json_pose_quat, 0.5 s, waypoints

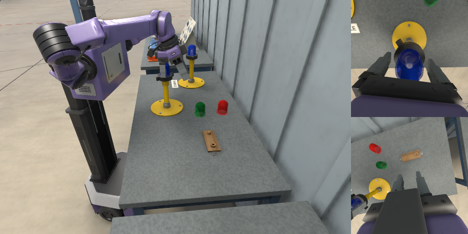R 517 -159 1103, 41 8 -91, 19 -98 0, 36. L 353 127 994, 0 0 -100, 8 -100 0, 94. Base. Camera 644 -917 1418, -18 81 -56, 98 21 -3
{"right": {"position": [0.517, -0.159, 1.103], "rotation": [0.020, -0.973, -0.095, -0.212], "gripper": 0.036}, "left": {"position": [0.353, 0.127, 0.994], "rotation": [0.002, 0.999, 0.040, -0.001], "gripper": 0.094}, "base": [0.000, 0.000, 0.000]}

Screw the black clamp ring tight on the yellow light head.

{"left": {"position": [0.358, 0.124, 1.084], "rotation": [0.011, 0.990, 0.137, 0.012]}}
